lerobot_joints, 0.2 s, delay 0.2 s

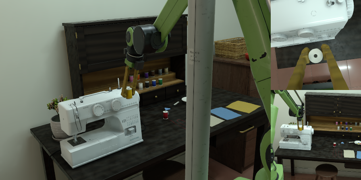R joints -80 29 129 4 71 -14, 170 770 295, -3 33 -94, 100 5 -1, 27. Torso joints 313. Camera -436 -172 649, 54 79 -30, 82 -58 -5
{"j1.pos": -79.5, "j2.pos": 28.7, "j3.pos": 129.2, "j4.pos": 4.3, "j5.pos": 71.0, "j6.pos": -13.8, "grip.pos": 28, "t1.pos": 313.0}

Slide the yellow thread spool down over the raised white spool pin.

{"j1.pos": -78.8, "j2.pos": 28.7, "j3.pos": 117.6, "j4.pos": 4.7, "j5.pos": 70.6, "j6.pos": -14.7, "grip.pos": 0, "t1.pos": 313.0}
